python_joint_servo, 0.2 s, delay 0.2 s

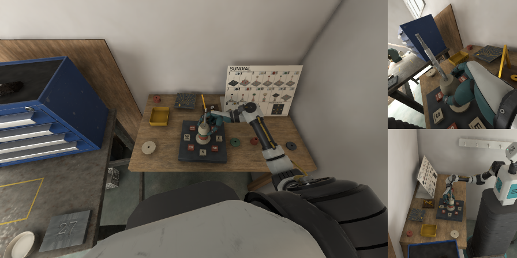R joints 7 32 102 94 -76 3, 418 -167 133, -33 79 -52, 91 42 6, 53, tips 15 12 124, 24 81 125, 6 80 126, -10 43 56, -22 42 51. Torso joints 437. Base. Camera 61 -22 679, 55 -14 -82, -25 -97 0
arm.servo_j([0.127, 0.554, 1.774, 1.633, -1.321, 0.046])
arm.gripper.move(0.053)
arm.move_thumb(0.015, 0.012, 0.124)
arm.move_index(0.024, 0.081, 0.125)
arm.move_middle(0.006, 0.080, 0.126)
arm.move_ring(-0.010, 0.043, 0.056)
arm.move_little(-0.022, 0.042, 0.051)
torso.move(0.437)
base.move(0.000, 0.000, 0.000)

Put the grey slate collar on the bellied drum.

arm.servo_j([0.202, 0.633, 1.664, 1.727, -1.356, 0.002])
arm.gripper.move(0.070)
arm.move_thumb(0.015, 0.005, 0.125)
arm.move_index(0.024, 0.089, 0.125)
arm.move_middle(0.006, 0.089, 0.125)
arm.move_ring(-0.010, 0.040, 0.064)
arm.move_little(-0.021, 0.039, 0.056)
